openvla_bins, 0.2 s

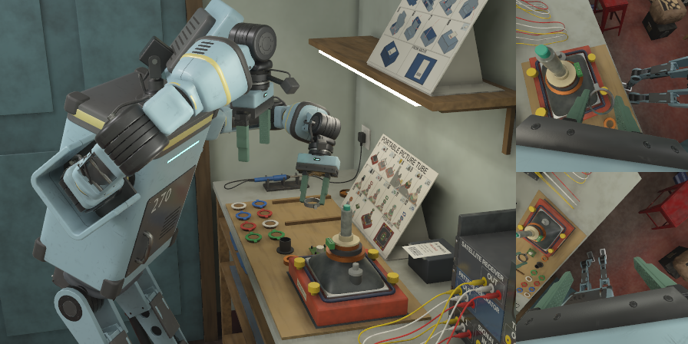R -7 -52 1312, 2 94 34, -34 33 -88, 110. L 148 74 1771, -18 96 -23, -94 -10 31, 44. Base. Camera 926, -2 -94 -34

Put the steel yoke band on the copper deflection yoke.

128 128 128 128 128 128 255 149 115 99 128 128 128 78 128 128 128
